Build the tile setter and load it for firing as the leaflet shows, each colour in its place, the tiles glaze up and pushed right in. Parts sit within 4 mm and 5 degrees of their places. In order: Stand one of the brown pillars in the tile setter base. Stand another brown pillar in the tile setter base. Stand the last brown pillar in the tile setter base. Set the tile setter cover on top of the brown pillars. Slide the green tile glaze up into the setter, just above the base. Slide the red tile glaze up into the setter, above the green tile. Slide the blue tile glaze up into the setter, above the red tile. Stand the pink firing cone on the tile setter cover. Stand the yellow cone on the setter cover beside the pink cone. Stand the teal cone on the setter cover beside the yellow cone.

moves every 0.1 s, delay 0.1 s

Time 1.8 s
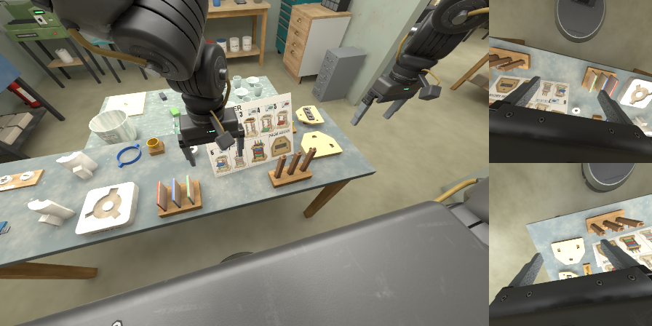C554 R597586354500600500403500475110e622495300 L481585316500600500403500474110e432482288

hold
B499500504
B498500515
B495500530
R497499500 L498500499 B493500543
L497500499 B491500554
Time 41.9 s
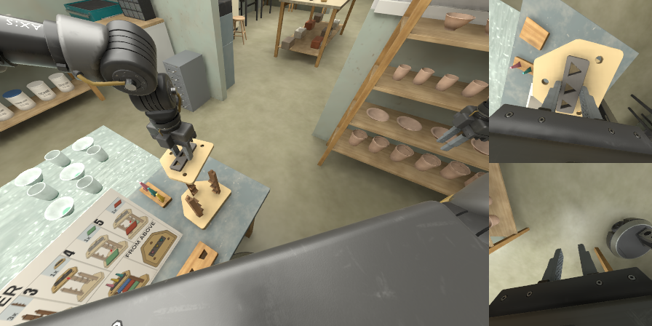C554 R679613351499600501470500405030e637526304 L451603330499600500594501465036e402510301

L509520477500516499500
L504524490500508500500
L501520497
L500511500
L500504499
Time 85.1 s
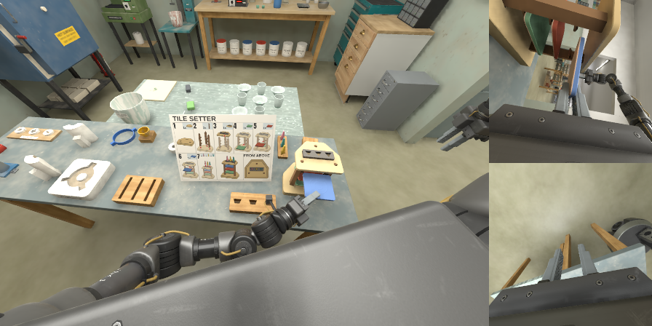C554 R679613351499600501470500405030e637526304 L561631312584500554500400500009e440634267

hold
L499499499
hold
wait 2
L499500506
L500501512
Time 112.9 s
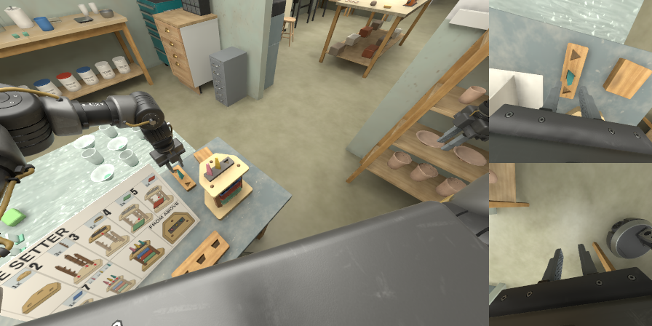C554 R679612351499600501470500405030e637526304 L426646349498600499570502571034e394548308

L500524499
L499526499
L499519500500499500475
L499511499
hold
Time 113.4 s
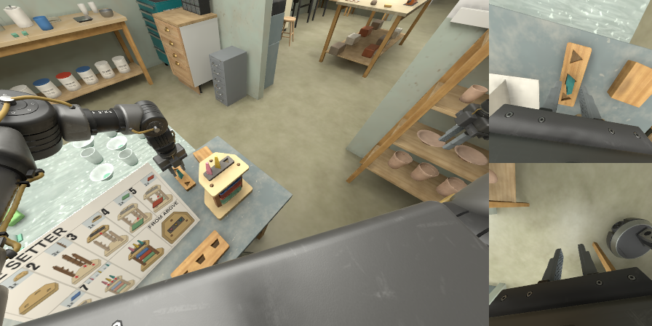C554 R679611351499600501470500404030e637525303 L426654348498600498570502572034e396552308

hold
hold
hold
L500497501
L500485500500500500496
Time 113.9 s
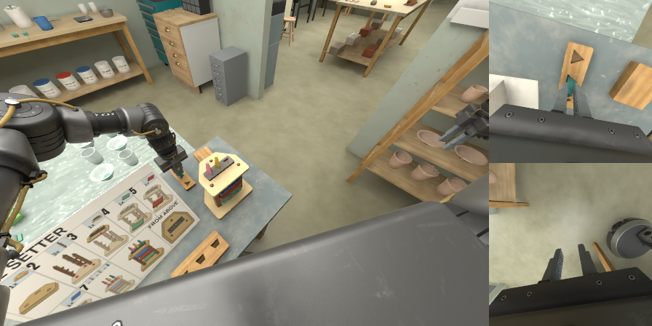C554 R679611351499600501470500405030e637525304 L426654348498600499569502572012e396552308

L501471500500501500500
L508460501500507500500
L518455503500514500500
L527453505499519500500
L532455507499523500500
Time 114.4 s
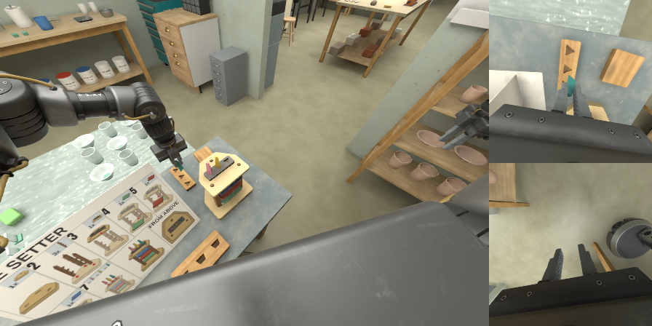C554 R679611351499600501470500405030e637525304 L431637349498600499579502562012e396542308

L534456508500525500500e529463505
L533456507500525500500e529464503
L533456505500525500500
L534459502500526500500
L537461497500529500500
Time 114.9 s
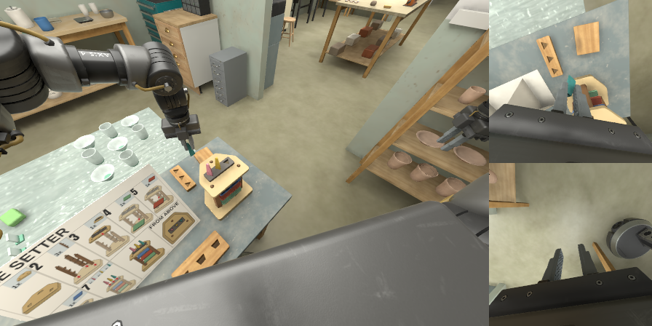C554 R679613351499600501470500405030e637526304 L449615353497600500598503521012e410525310

L540464492499532500500
L542469484499534500500
L543474478500536500500
L543478474500538499500
L540483473500536499500
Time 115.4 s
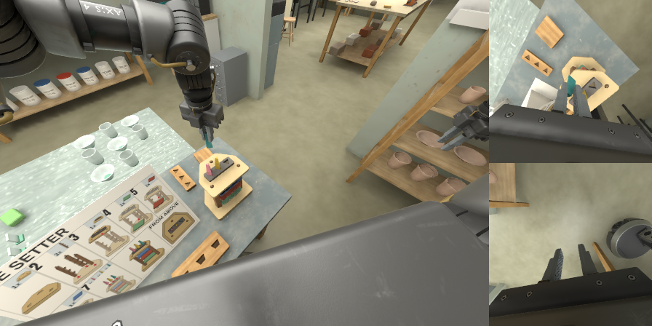C554 R679613351499600501470500405030e637526304 L473597344497600501589503454012e427508306

L532498477500528500500e520490496
L522515484499520500500e516501501
L511522493499510500500
L502520499500503499500
L499512500
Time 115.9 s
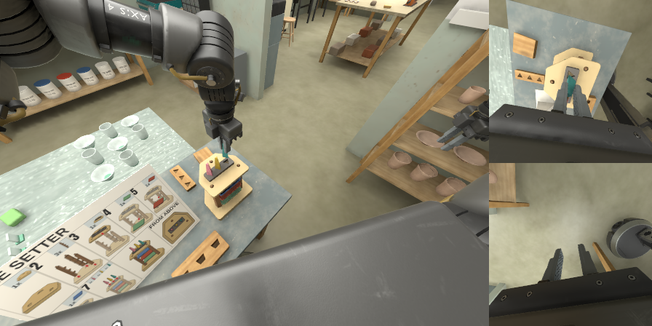C554 R679613351499600501470500405030e637526303 L483603337498600502570502429012e434509306

L499506499
hold
L500500499
hold
hold
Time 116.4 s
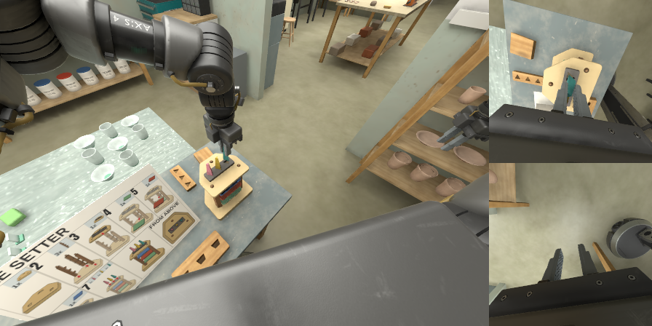C554 R679613351499600501470500405030e637526304 L483604337499600502570502429012e434510307

hold
hold
hold
L499502500501500501500
L499504501501500502500
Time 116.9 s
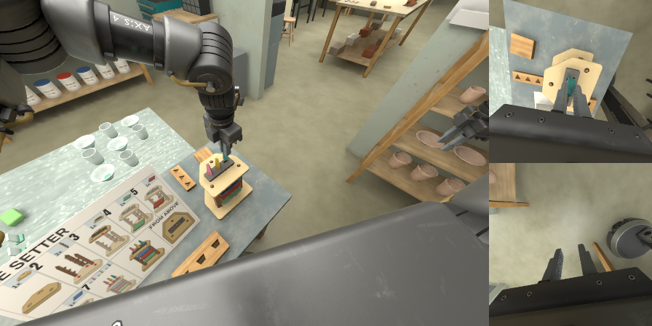C554 R679613351499600501470500405030e637526304 L483605337498600502570503429012e434510307

L499504501
L499503500
hold
hold
hold
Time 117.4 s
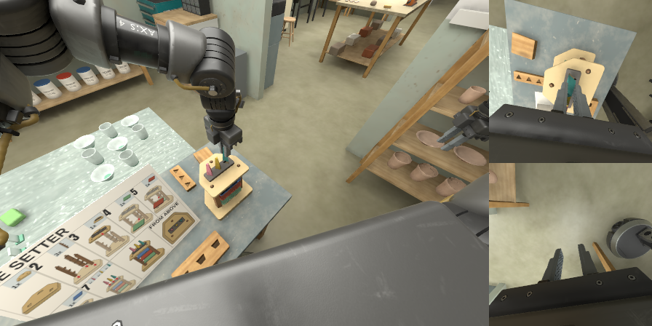C554 R679613351499600501470500405030e637526304 L483606337497600503570504429012e435510307

L500502500
L501505499500499500500
L500507499
L500507499
L500508500
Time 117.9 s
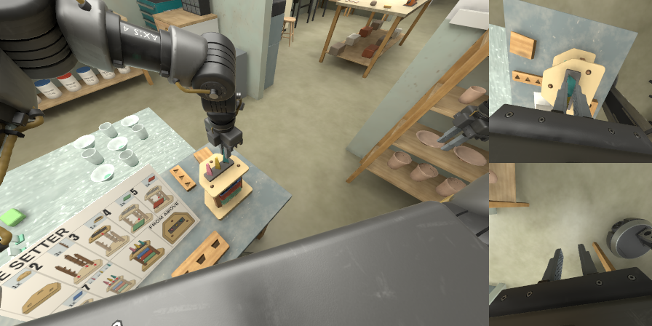C554 R679613351499600501470500405030e637526304 L483608337497600503571504429012e435512308

L500509500
L500506500
hold
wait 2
L500501500500500500514
hold
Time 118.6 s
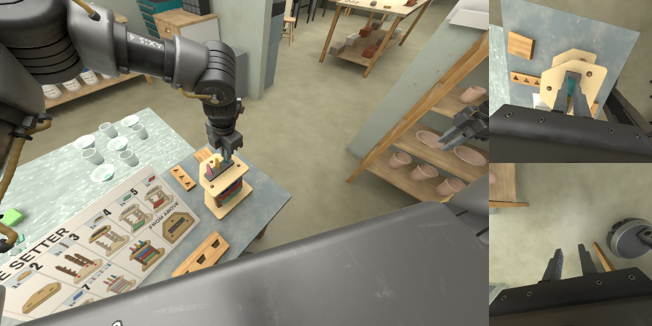C554 R679613351499600501470500405030e637526304 L483611337497600503571504429012e435514309

hold
hold
L499497500
L500486499
L499473498500500500524
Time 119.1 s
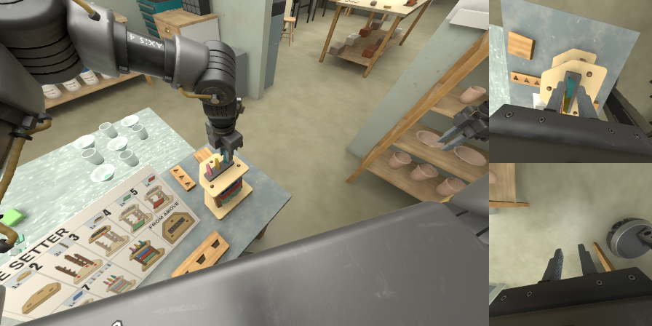C554 R679613351499600501470500405030e637526304 L483610337497600503571504429026e435514309

L495464495
L488463490
L475474481499500499500
L462488474
L455495471499500499500
